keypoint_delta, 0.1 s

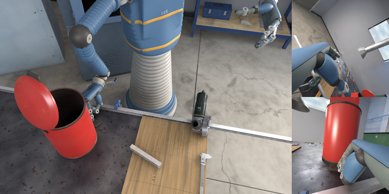R -342 1159 755, 4 74 -67, -63 -50 -60, 0, tips 37 70 129, 31 78 199, 11 70 120, -19 65 107. L 514 608 937, -88 8 -47, -47 -25 85, 154, tips 26 17 196, 37 -167 199, 7 -168 200, -22 -169 194. Camera 2071, 0 78 62, 100 0 0

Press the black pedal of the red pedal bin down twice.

R497464499501501501501501501t501501501i501493498m500500501r500500500 L497499498500501500500501500
